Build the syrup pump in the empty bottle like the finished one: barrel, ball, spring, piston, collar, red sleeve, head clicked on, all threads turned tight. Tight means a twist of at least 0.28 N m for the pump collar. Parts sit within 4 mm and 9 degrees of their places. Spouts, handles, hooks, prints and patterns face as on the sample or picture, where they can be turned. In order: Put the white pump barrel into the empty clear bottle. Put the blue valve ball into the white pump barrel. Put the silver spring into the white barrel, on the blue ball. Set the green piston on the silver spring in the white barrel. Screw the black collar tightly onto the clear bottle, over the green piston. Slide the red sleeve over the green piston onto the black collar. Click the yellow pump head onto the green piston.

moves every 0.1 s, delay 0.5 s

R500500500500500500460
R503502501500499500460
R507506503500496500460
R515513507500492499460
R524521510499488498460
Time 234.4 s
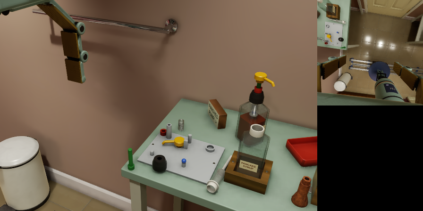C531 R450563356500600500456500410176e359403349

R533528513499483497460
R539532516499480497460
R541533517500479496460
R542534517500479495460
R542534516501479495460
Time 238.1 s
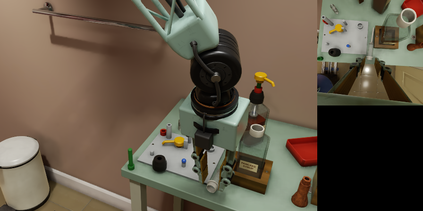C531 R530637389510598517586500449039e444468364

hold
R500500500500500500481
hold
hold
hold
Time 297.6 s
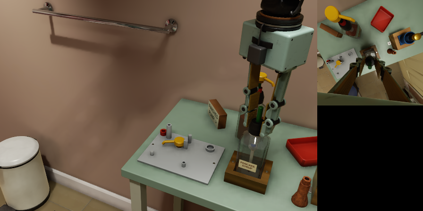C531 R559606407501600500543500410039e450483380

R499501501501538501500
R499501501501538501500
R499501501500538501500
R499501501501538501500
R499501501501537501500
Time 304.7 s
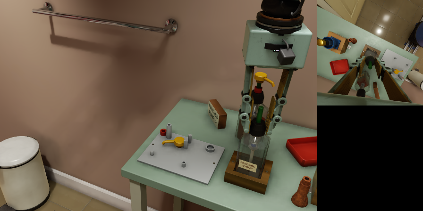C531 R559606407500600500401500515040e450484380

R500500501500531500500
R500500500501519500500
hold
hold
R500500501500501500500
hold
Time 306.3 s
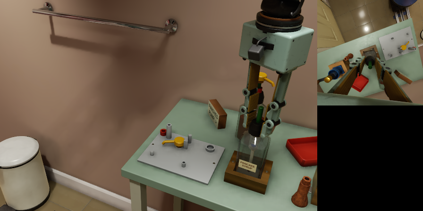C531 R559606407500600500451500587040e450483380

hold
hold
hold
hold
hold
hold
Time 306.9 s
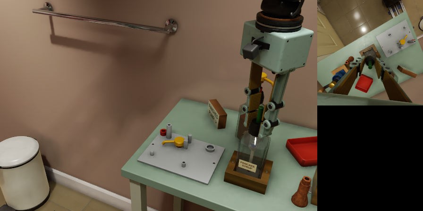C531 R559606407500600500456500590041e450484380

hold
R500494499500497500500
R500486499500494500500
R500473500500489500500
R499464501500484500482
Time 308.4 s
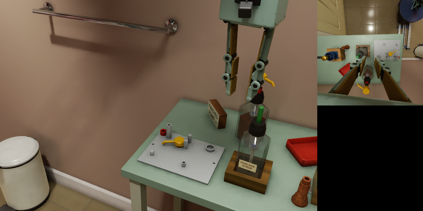C531 R543589419501600500414501550038e437464386

R462525531501475501500
R462526530501476501500
R465530529500476501500
R468536526500475501500
R473541522501476501500
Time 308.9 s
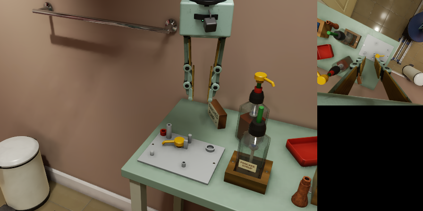C531 R522601436500600500400500506038e428458396

R479542517501478501500
R487536511501482501500
R493529505501486501500
R497519501501491500500
R499512501501495500500
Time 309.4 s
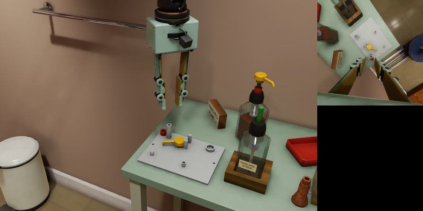C531 R504619451500600500408500460038e424460408

R500506501501497500500
R501503500
hold
hold
hold
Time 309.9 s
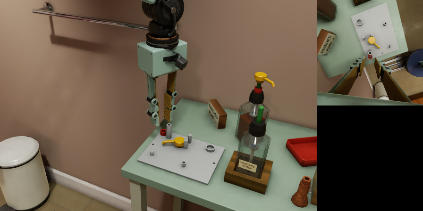C531 R500633454500600500420500440038e427466412

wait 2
R500504500
R500509500
R501515500
R501517499
R500515499
R500511500
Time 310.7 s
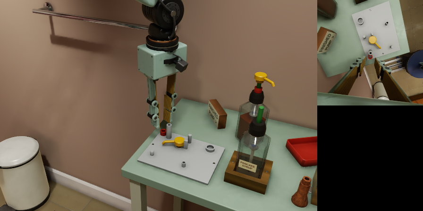C531 R500634454500600501421500439038e427467412

R500505501
R500501500499500499500
hold
R500500500500500500500
hold
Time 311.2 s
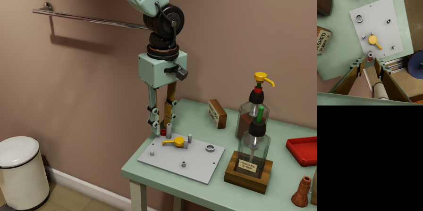C531 R500641454499600501421500439038e430472413

hold
R500499501500500500479
hold
R500500500
hold
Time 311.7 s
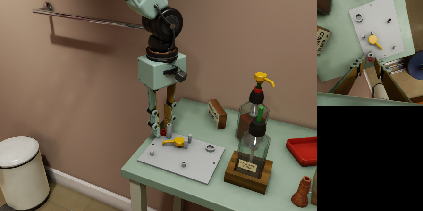C531 R500642454500600500421500439038e430472414

hold
hold
R500500500500500500494
hold
hold
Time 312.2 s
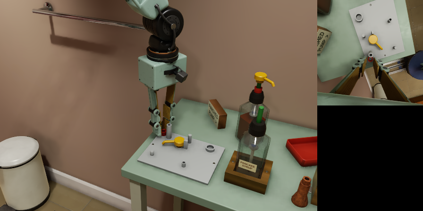C531 R500642454500600500421500439021e430472414

R500494500
R500486500
R500473500500499500500
R500463500500498500500
R501453498500497501500
R504448496500496501500
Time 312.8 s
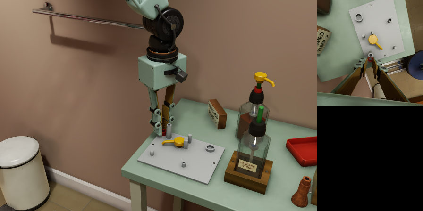C531 R500642454500600500421500439020e430471414

R509447493499495501500
R513449490499495501500
R518452485499496501500
R524456481500496501500
R528461477500496501500
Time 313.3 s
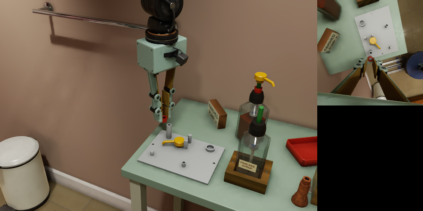C531 R501623454501600501423501436020e422459409

R533466473499496500500
R536473471499495500500
R539478469499495500500
R541485467500496500500
R542489466500496499500
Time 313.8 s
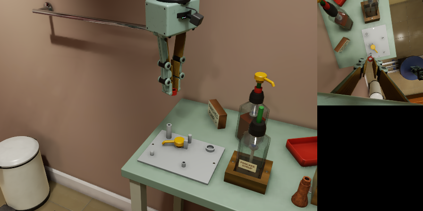C531 R510597446500600501429500430020e420451400

R543493465500496499500
R543496465499496499500
R542500465499496499500
R539502468499496498500
R533502474500496498500
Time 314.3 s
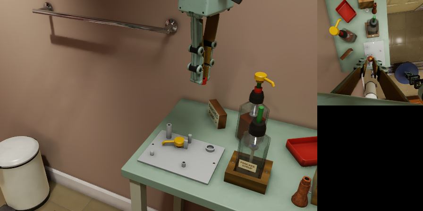C531 R529584431499600501435499424020e429457390

R524503480
R516503486499499498500
R511502491499499499500
R506502495499499499500
hold
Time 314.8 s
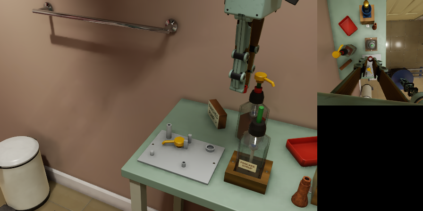C531 R551582413499600500441499419020e442471381

hold
hold
R501500500
hold
hold
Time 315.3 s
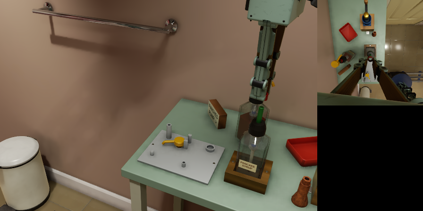C531 R557583408499600500443500418020e445475380

hold
hold
R500504500
R500510500
R500518500
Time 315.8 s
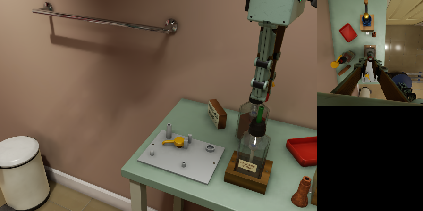C531 R557583408500600500443500418020e445475380

R500523500
R500525500
R500524500
R499519500
R500513500
R500505500
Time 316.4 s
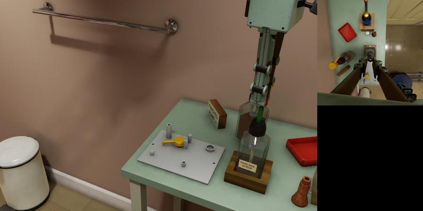C531 R557588408500600500443500418020e447477380

hold
hold
hold
hold
R500500500500500500516
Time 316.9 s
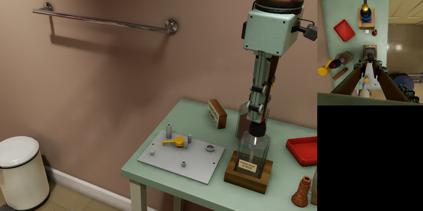C531 R557598408500600500443500418020e448479380

hold
hold
hold
hold
hold
hold
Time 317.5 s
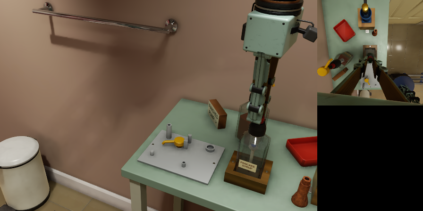C531 R557598408500600500443500418021e448479380

hold
R500495500500499500500
R500488500500499500513
R498475501500498500500
R494470504500496500500
R483485512500495500500
R471509519500495500500
R466528523500494501500
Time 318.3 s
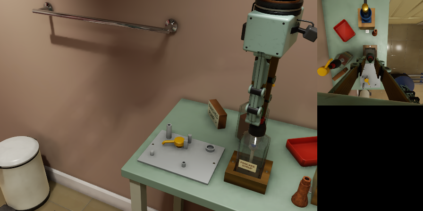C531 R557597408500600500444500417036e447478380

R466532523500494501500
R467535522500494501500
R467534522500495500500
R467533522500495500500
R467534522500494501500
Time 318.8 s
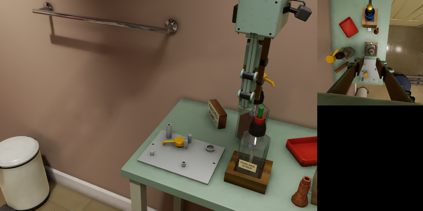C531 R548593414501600500450501413049e440468384

R468535521500494501500
R468534521501495501500
R469532520501495501500
R473528517500495501500
R480520513
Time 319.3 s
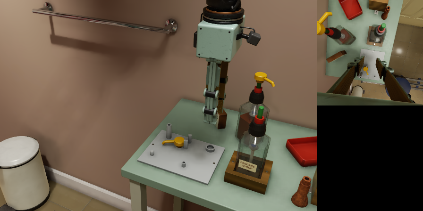C531 R531611426501600500460500408049e435465392

R487513509501498501500
R493507505
R496504503
R498502501500499500500
R499501500
